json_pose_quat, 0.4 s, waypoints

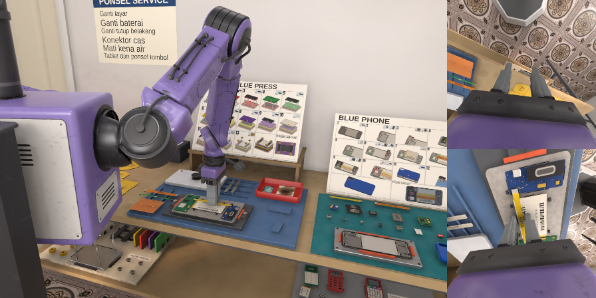R 411 -352 45, 0 1 -100, -95 30 0, 19. L 327 73 141, 0 0 -100, 0 100 0, 40. Camera -515 -399 527, 95 2 -32, 2 -100 1
{"right": {"position": [0.411, -0.352, 0.045], "rotation": [0.005, -0.592, 0.806, 0.002], "gripper": 0.019}, "left": {"position": [0.327, 0.073, 0.141], "rotation": [0.000, 0.001, -1.000, 0.001], "gripper": 0.040}}

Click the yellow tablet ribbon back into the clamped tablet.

{"right": {"position": [0.413, -0.348, 0.053]}}
